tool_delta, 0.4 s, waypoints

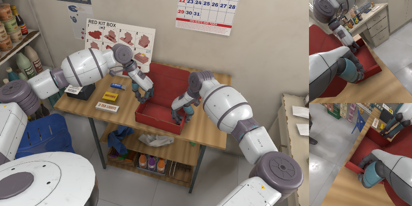R 167 864 714, 33 94 -12, -87 35 35, 6, tips 24 56 147, 35 82 153, 6 83 151. L -50 810 802, -8 100 2, -94 -8 33, 0, tips 21 -49 153, 30 -64 154, 6 -63 154. Base. Camera 1720, 1 72 69, 100 -2 0

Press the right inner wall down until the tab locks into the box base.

R499504511503501500494t502538475i498486496m500487495 L498499513500500500500t500498499i500502500m500502500 B500500500
